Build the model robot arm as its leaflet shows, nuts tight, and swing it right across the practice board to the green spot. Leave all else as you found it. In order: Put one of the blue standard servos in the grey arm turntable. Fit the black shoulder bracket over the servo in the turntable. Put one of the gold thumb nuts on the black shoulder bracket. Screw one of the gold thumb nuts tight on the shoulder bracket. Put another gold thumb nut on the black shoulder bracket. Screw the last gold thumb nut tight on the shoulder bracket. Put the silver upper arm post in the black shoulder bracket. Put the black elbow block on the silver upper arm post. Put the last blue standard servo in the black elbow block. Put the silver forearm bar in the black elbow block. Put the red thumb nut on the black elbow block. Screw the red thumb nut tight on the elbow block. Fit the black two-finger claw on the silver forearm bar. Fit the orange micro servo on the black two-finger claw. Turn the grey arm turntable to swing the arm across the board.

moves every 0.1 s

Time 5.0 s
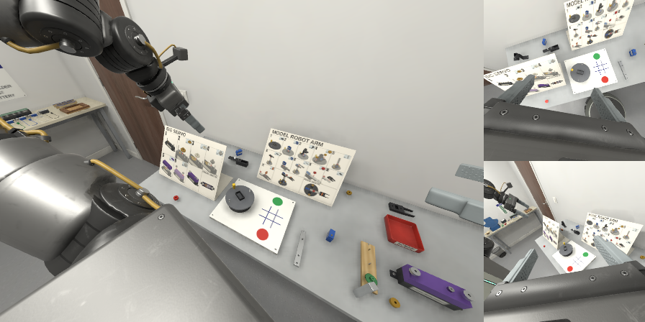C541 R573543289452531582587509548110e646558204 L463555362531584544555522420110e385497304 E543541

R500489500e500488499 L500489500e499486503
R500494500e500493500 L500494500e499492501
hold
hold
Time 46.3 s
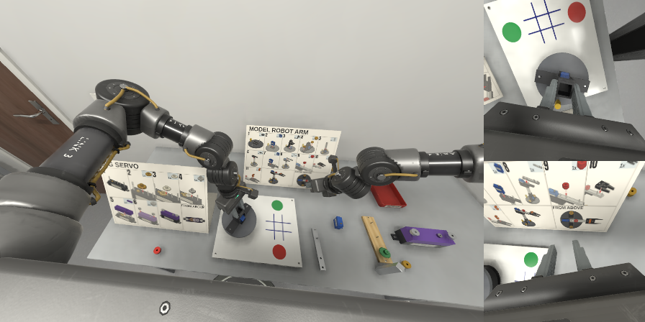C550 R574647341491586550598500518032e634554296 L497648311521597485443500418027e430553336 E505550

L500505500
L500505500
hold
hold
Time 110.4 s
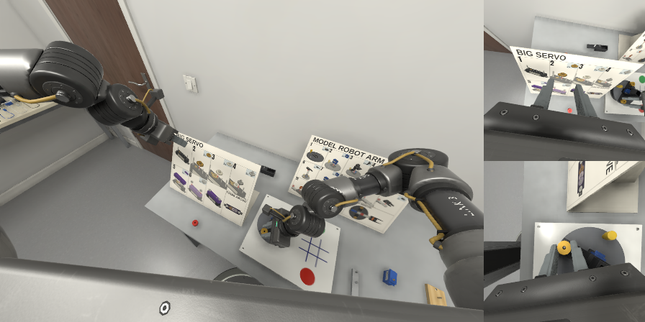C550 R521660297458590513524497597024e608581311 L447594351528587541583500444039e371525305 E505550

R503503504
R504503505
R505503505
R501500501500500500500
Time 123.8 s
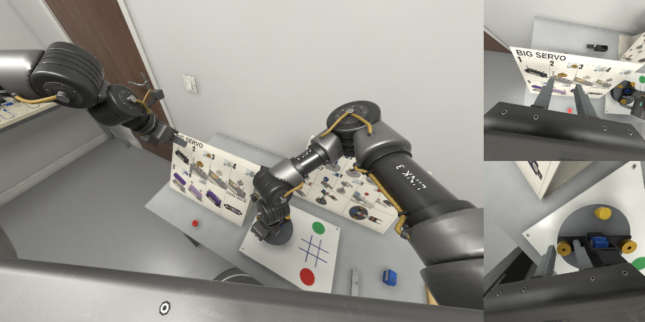C550 R521662297500600499572501569035e565559325 L447595351528587541583500444039e370525304 E505550

R500500500500441500500
R500500500500441500500
R500499500500440501500e495492500
R500500499500440501500
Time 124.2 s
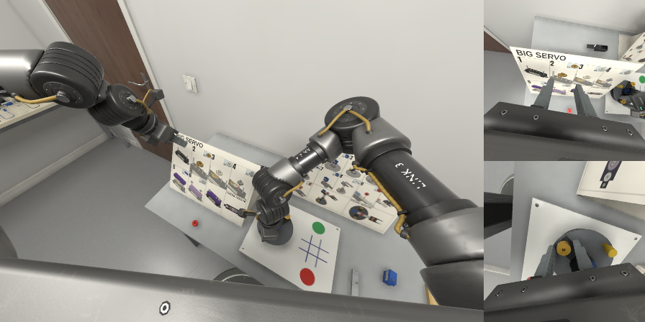C550 R521661297500600499483501599035e563557325 L447595351528587541583500444039e370525304 E505550

R501500499500439501500
R500500500501440501500e495492500
R500500500501440501500
R500500500500445500465
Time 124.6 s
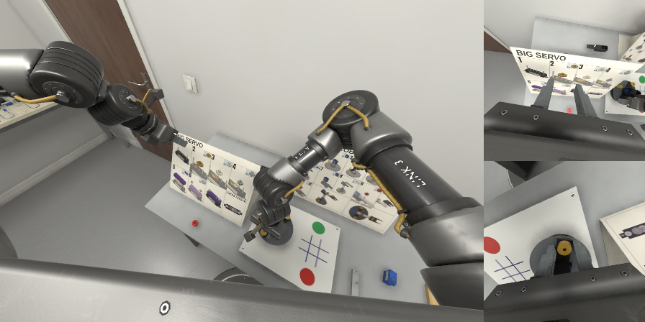C550 R521662297499600500419499559035e561554325 L447595351528587541583500444039e370525304 E505550

R500499500500464500500
hold
R501500500500498500500
hold
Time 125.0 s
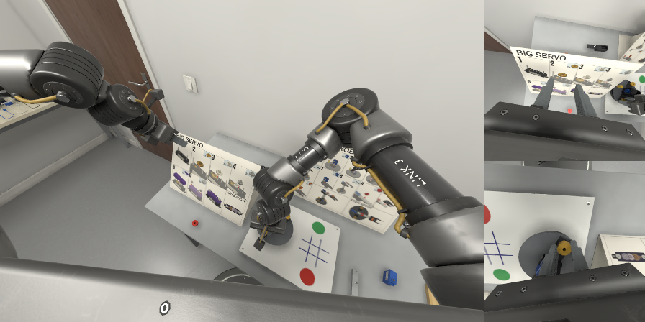C550 R521662297499600500402499520025e560553325 L447595351528587541583500444039e370525304 E505550

hold
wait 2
R501500500500524500500
R501500500500549500500
R501500500499559500500e504505499
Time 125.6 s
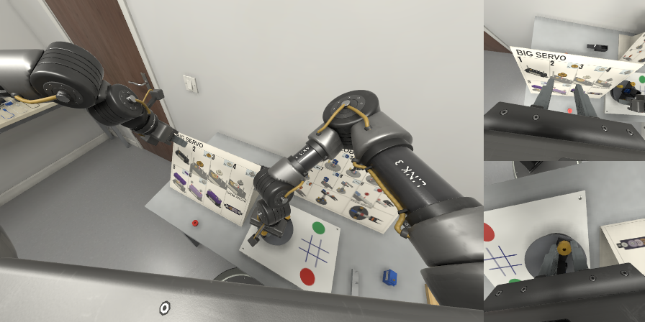C550 R521662297499600500410499543025e562554325 L447595351528587541583500444039e371525304 E505550

R501500500499559500500
R500500500499560500500
R500500500499560499500
R500500500499559500500
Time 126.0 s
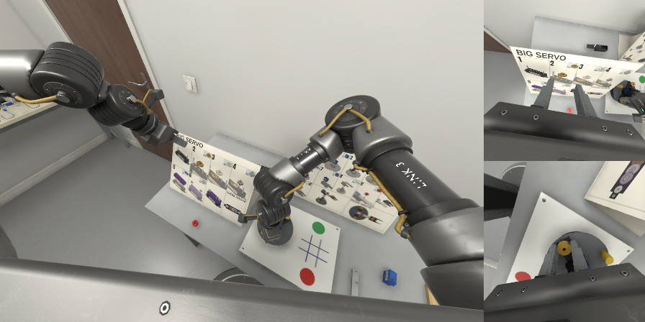C550 R521662297499600500474500597025e564557325 L447595351528587541583500444039e370525304 E505550

R500500500499559500500e504504500
R500500500499559500500
R500500501499560500500
R500500501499560500500
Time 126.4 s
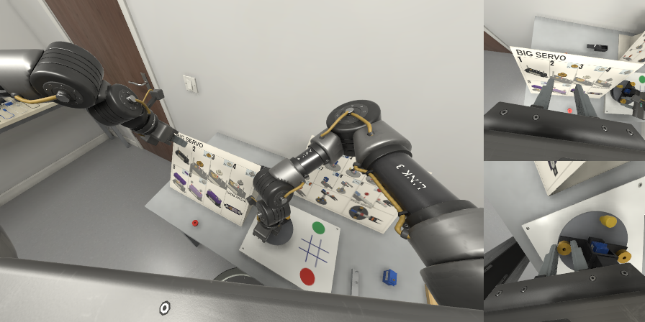C550 R521662297499600500566500575025e565560325 L447595351528587541583500444039e370525304 E505550

R500500501499560500500e506506500
R501500501499559501500
R501500501499560501500
R501500501499560500500e505505499
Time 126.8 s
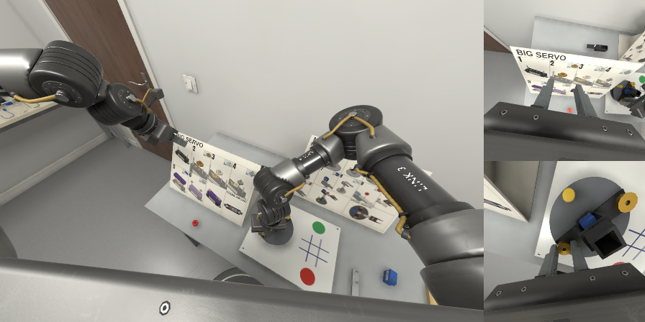C550 R521661297499600500600501509025e568562325 L447594351528587541583500444039e371525304 E505550

R501500501500560500500
R501500501500559500500
R501500501500559500500e502505499
R501500501499560500500
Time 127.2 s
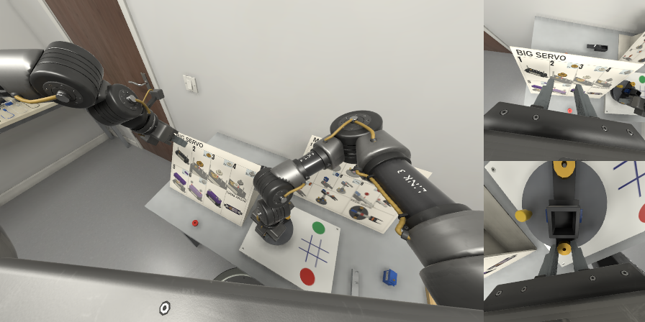C550 R521661297499600500563501422025e569565325 L447595351528587541583500444039e370525304 E505550

R501500501499560500500
R501500501499560499500
R501500501499560499500e500504499
R501500500499559500500
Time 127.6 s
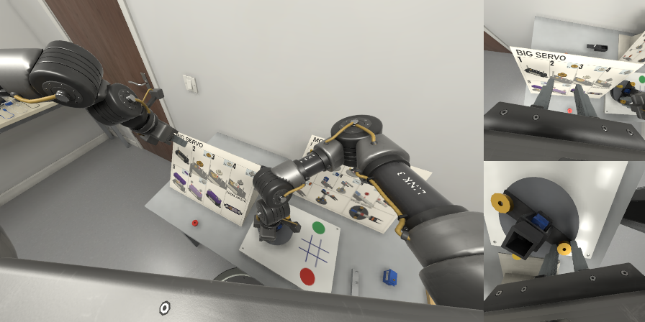C550 R521661297499600500480500402025e570568324 L447594351528587541583500444039e370525304 E505550

R501500500499555500510
R501500500499536500509
hold
hold
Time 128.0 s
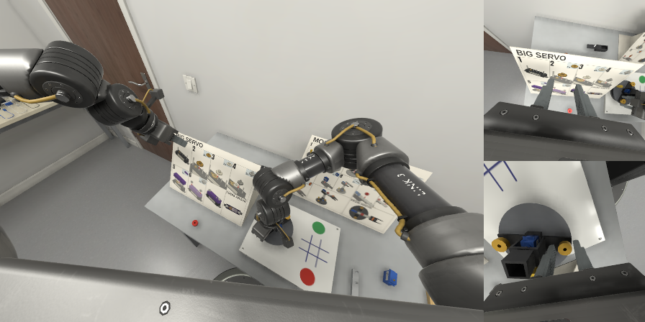C550 R521661297500600500433500426034e571569324 L447594351528587541583500444039e370525304 E505550

R500500500500496500500
R500500500500476500500
R500500500500453500500e497494501
R500500500500442500500
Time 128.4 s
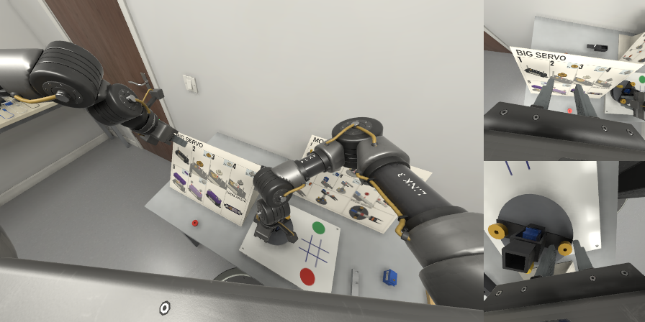C550 R521662297500600500462500408034e570568324 L447594351528587541583500444039e370525304 E505550

R500500500500440500500
R500500499500441501500e496492501
R500500500501441501500
R500500500501440500500
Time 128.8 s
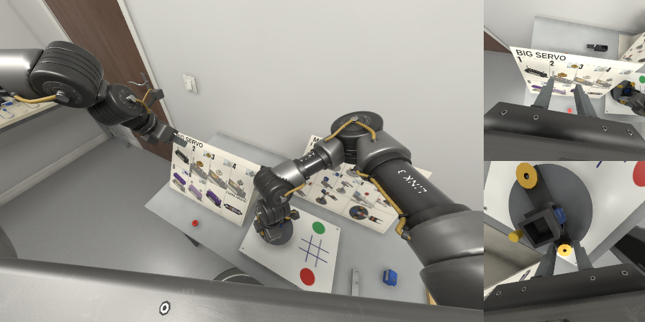C550 R521662297499600500546500411034e569565324 L447594351528587541583500444039e370525304 E505550

R500499499501440500500
R500499500500440500500
R500500500500440500500e497491502
R500500500500441500500
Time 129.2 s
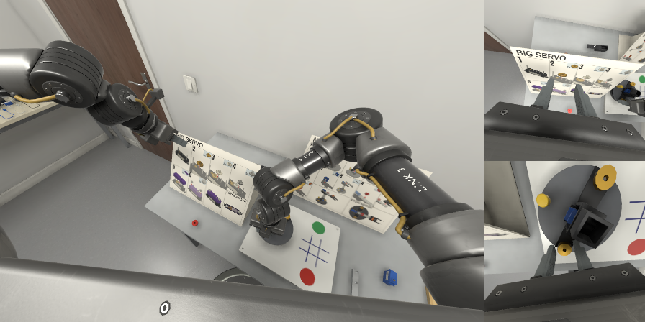C550 R521662297499600500598501479034e567563325 L447594351528587541583500444039e370525304 E505550

R500500500501441501500
R500500500501441501500
R500500500501440500500e495493501
R500500499500440500500
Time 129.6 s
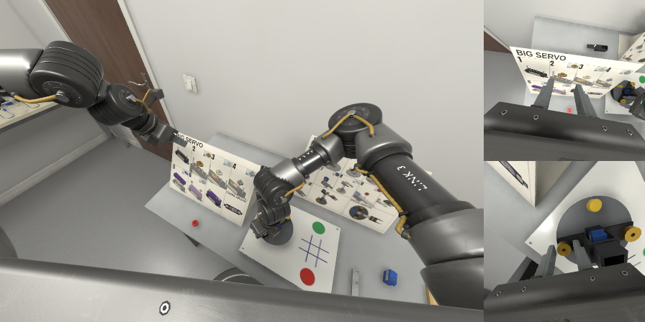C550 R521662297499600500579501561034e566560325 L447594351528587541583500444039e370525304 E505550

R500500500500440500500
R500499500500441500500e496493501
R501499500501441500500
R501500499500441501500e494490500
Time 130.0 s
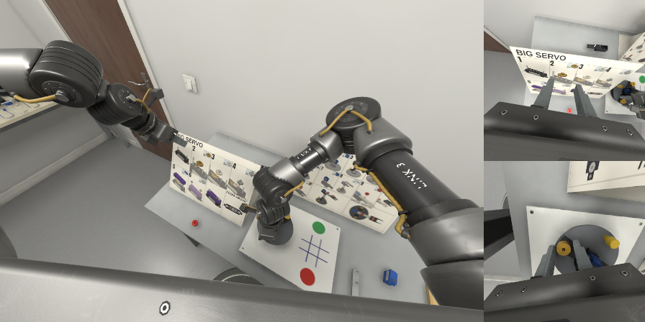C550 R521661297500600500505500600034e564557325 L447594351528587541583500444039e370525304 E505550

R500500500500440501500
R500500501500441500500
R500500500500441500500
R500500500501440500500
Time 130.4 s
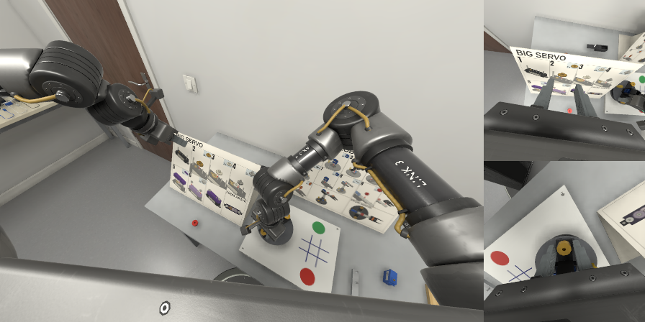C550 R521662297500600499434500575034e562554325 L447594351528587541583500444039e370525304 E505550

R500500500501444501466
R500499499500464500500
R501499500500486500500
R501500500
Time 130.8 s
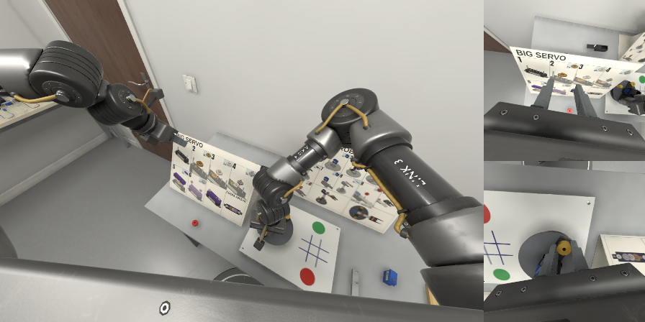C550 R521661297500600500402500520025e560553325 L447594351528587541583500444039e370525304 E505550

hold
hold
hold
R500500500500524500500e500501500
R500500500500549500500
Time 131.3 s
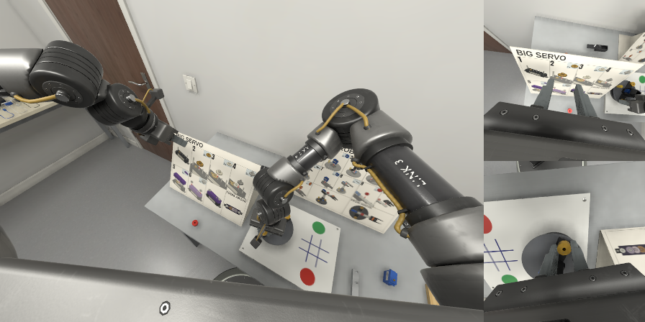C550 R521661297499600500409499542025e561553325 L447594351528587541583500444039e370525304 E505550

R500500500499559500500
R500500500499560500500e506506500
R500500500499559500500
R500500500500560500500
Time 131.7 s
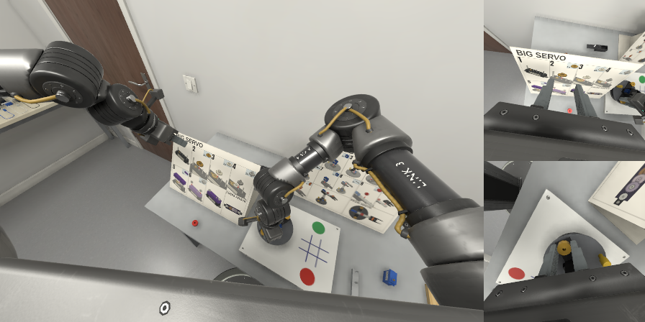C550 R521662297499600500474500597025e563556325 L447594351528587541583500444039e370525304 E505550

R500500500499560500500
R500500500499559500500e504504500
R500500501499560500500
R500500501499560500500
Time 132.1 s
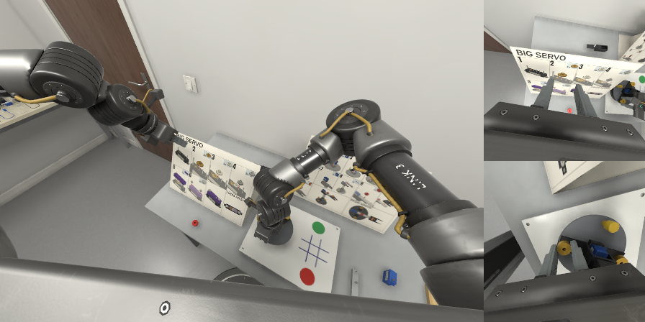C550 R521662297499600500548500588025e565559325 L447595351528587541583500444039e370525304 E505550

R500500501499560500500
R500500501499559500500e504504500
R500500501499560500500
R501500501500559500500
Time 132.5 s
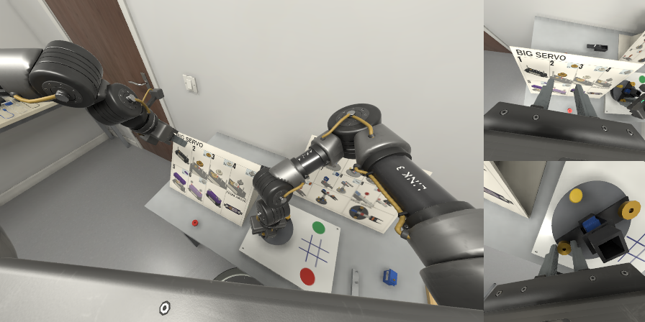C550 R521661297500600500600500509025e566561325 L447594351528587541583500444039e370525304 E505550

R501500501500560500500
R501500501500560500500
R501500501500560500500e503505499
R501500501499560500500
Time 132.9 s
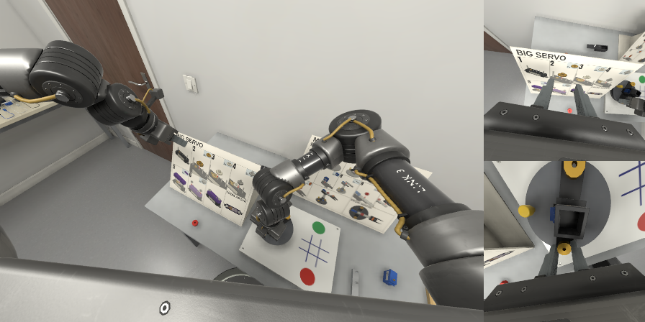C550 R521662297500600500571500430025e568565325 L447594351528587541583500444039e370525304 E505550

R501500501499559500500
R502500501499560500500e503505498
R502500501499560499500
R502500501499560499500
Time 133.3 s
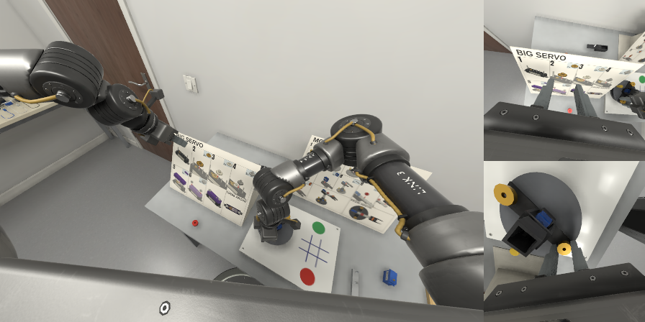C550 R521662297499600500492500400025e570567324 L447595351528587541583500444039e371525304 E505550

R502500500499559499500
R502500500499556500510e504504499
R502500500499536500509
hold
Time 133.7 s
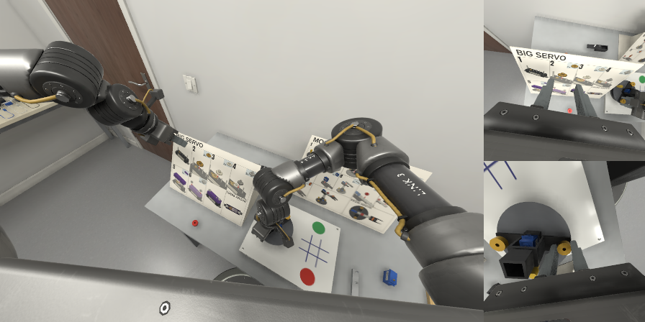C550 R521662297499600500434500425032e571569324 L447595351528587541583500444039e370525304 E505550

hold
R500500500500496500500
R500500500500476500500
R500500500500454500500
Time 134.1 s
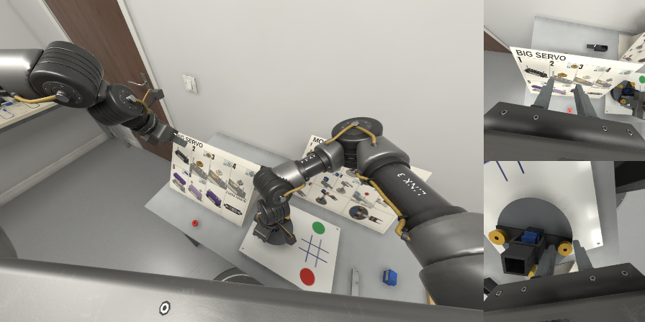C550 R521662297499600500453499412034e571569324 L447595351528587541583500444039e370525304 E505550

R500500500500442500500
R500500499500441500500e495492502
R500500499501440500500
R500499500501440500500
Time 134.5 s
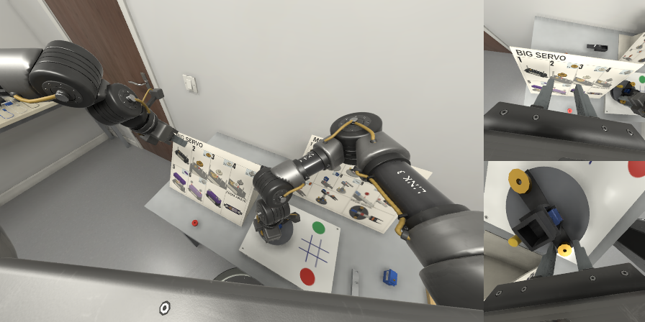C550 R521662297500600500527500404034e569566324 L447594351528587541583500444039e370525304 E505550

R500499500500441500500
R500500500500440500500e495492501
R500500500500441500500
R500500500500440500500
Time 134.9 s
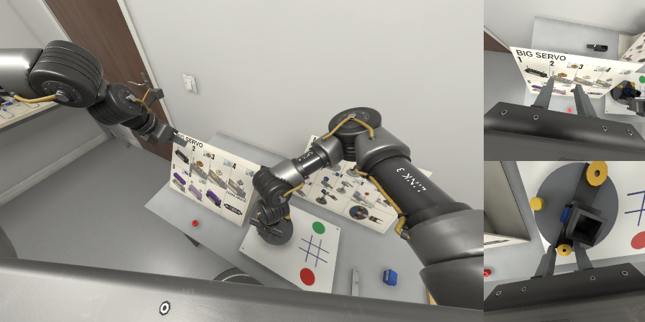C550 R521662297500600500595500468034e567563325 L447594351528587541583500444039e370525304 E505550

R500500500500441501500
R500500500500440501500e496493500
R500500500501441500500
R500499500501440500500
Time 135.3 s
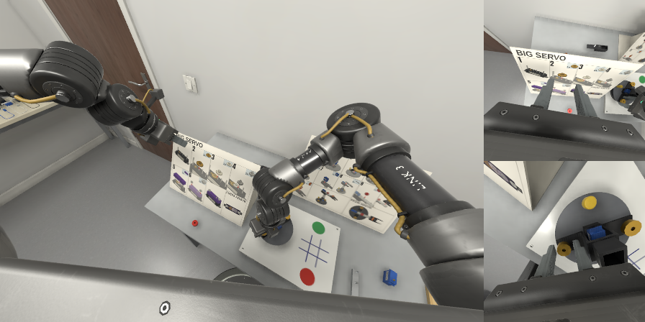C550 R521662297500600500590500543034e565561325 L447594351528587541583500444039e370525304 E505550

R500500499500441500500
R500500500500441501500e497493500
R500500500500440501500
R501499500500440500500
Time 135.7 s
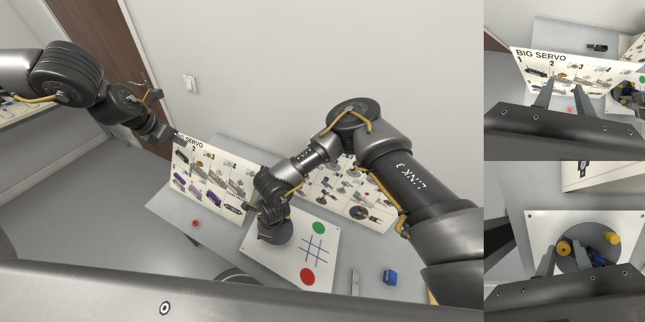C550 R521662297499600500526500597034e564558325 L447594351528587541583500444039e370525304 E505550

R500499499500440500500
R500500500500441500500e495492501
R500500500500440500500
R500500500500440500500
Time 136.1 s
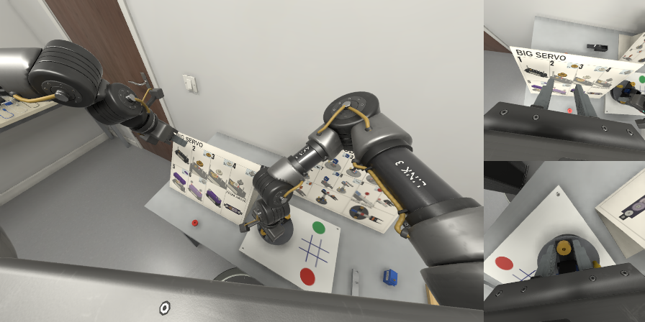C550 R521661297500600500442500582034e562555325 L447594351528587541583500444039e370525304 E505550

R500500499500441501500
R501500500500444501466e495492500 Le499500500
R501500500500464500500
R500500500500487500500
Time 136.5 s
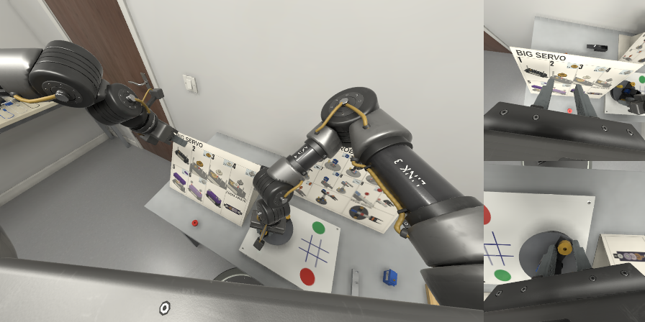C550 R521662297499600499402500520026e560552325 L447594351528587541583500444039e370525304 E505550

hold
hold
hold
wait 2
R500500500500524500500
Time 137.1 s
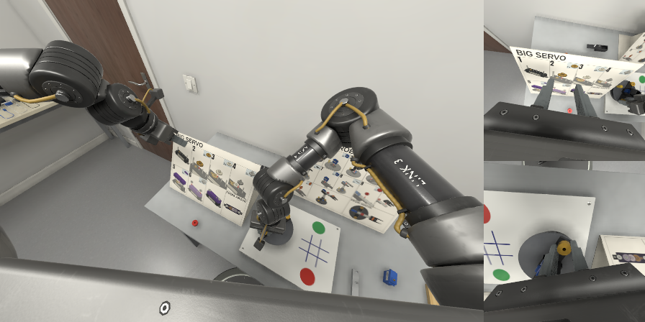C550 R521662297499600499402500520025e560552325 L447594351528587541583500444039e370525304 E505550

R500500500500548500500
R500500500500559500500
R500500500500560499500
R500500500499560499500e504505500
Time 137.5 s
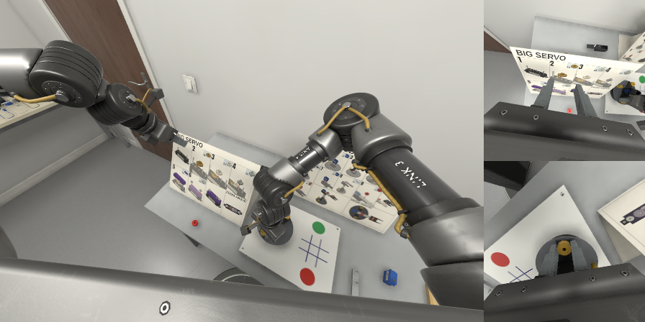C550 R521662297499600500444500583025e562556325 L447594351528587541583500444039e370525304 E505550

R500500500499559499500
R500500500499560499500
R500500500499559500500
R500500500499560500500e506505500
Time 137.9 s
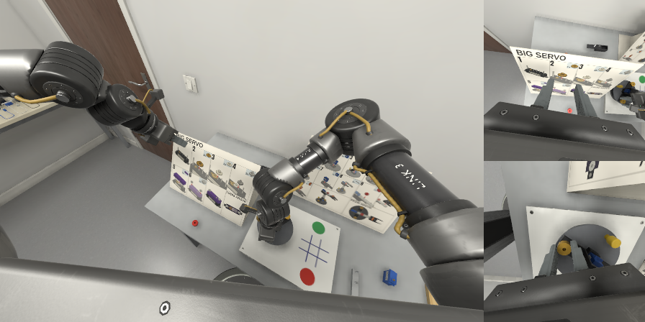C550 R521662297500600500527500596025e565559325 L447595351528587541583500444039e370525304 E505550

R500500501499560500500
R500500501499560499500
R500500501499560499500
R500500501500559500500e506505500
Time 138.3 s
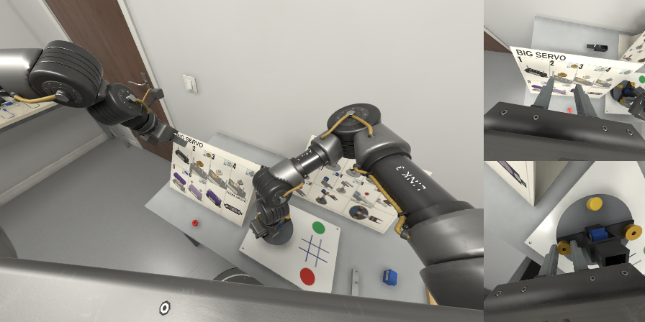C550 R521662297500600499591500541025e566562325 L447594351528587541583500444039e370525304 E505550

R501500501500560500500
R501500501500560500500
R501500501500560499500
R501500501500560499500e503504500
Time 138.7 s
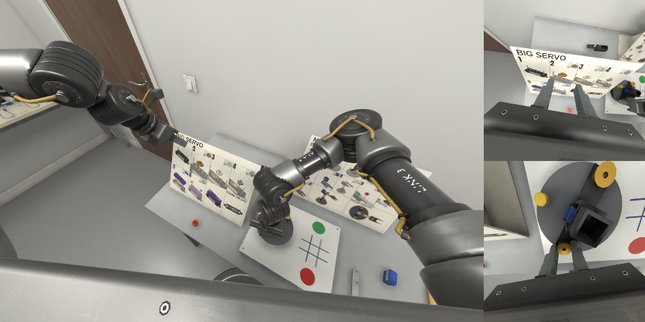C550 R521662297499600499594500467025e569565325 L447594351528587541583500444039e371525304 E505550

R501500501499560499500
R501500501499560499500
R502500501499560499500e503504499
R502500501499559499500
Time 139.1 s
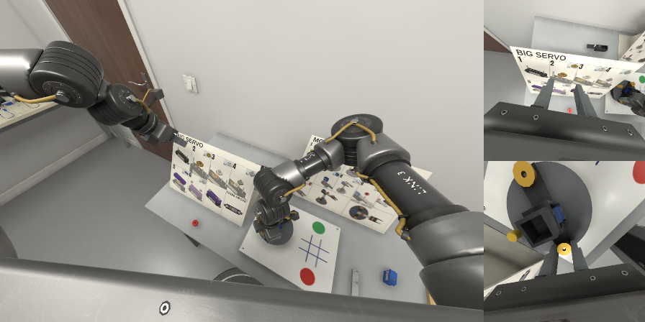C550 R521662297499600499535500406025e570567324 L447594351528587541583500444039e370525304 E505550

R502500501499560499500
R502500500499559499500
R502500500499556499510
R502500500499535499500e501501500
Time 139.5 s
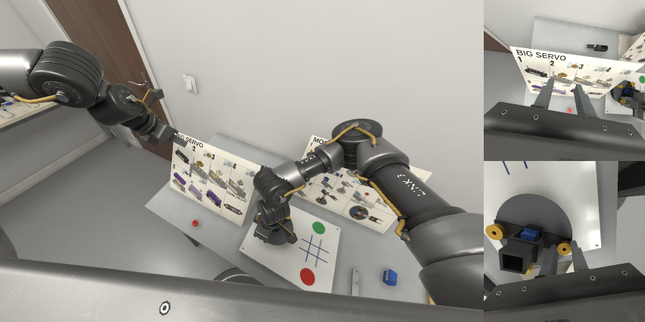C550 R521662297499600500443500418025e571570323 L447594351528587541583500444039e370525304 E505550

R502500500499513500500
R501500500499502500500
R500500499499496500500
R500500500500476500500
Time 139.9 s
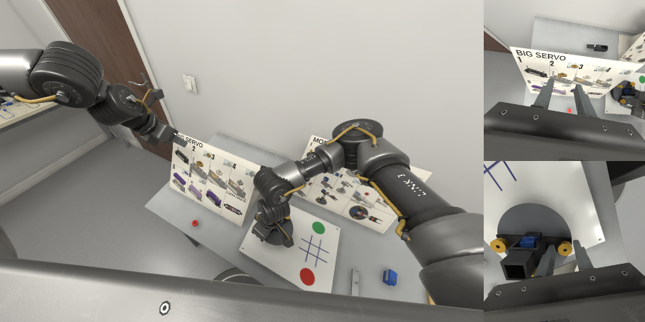C550 R521662297499600499434499425035e571570323 L447594351528587541583500444039e370525304 E505550

R500499500500456500500
R500499500500445500500
R500500499500443501500e495492501
R500501499500443501500
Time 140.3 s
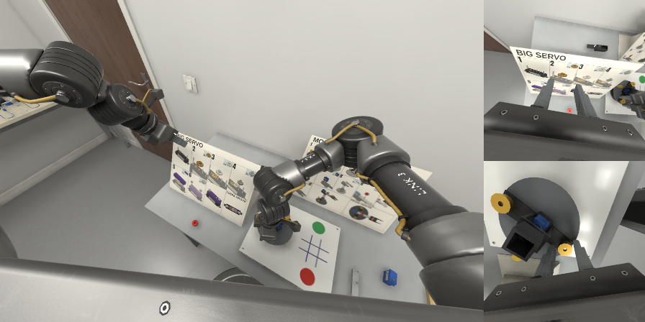C550 R521662297499600499502499400035e570568324 L447594351528587541583500444039e370525304 E505550

R500500500501442501500
R500499500501442500500
R500499500500443500500
R500500500500443500500e497492502
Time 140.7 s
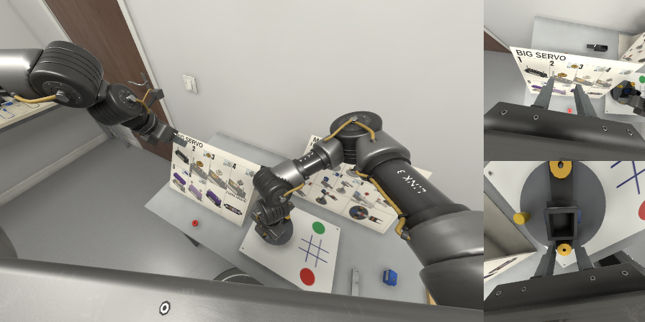C550 R521662297500600499576500434035e569565324 L447594351528587541583500444039e370525304 E505550

R500500500500446501465
R500500500501465501500
hold
hold
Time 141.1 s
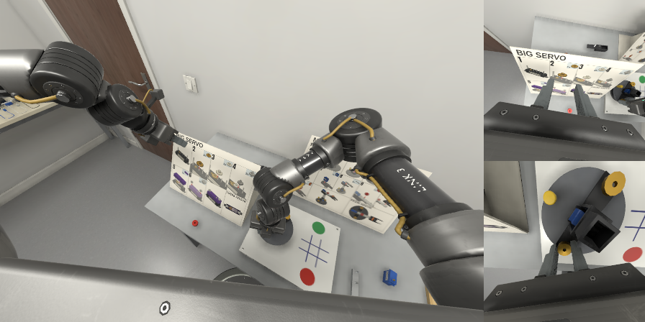C550 R521662297499600499598500480025e568564325 L447595351528587541583500444039e370525304 E505550

hold
R501500500500500500500
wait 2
R501500500500517500500
R501500500500533500500
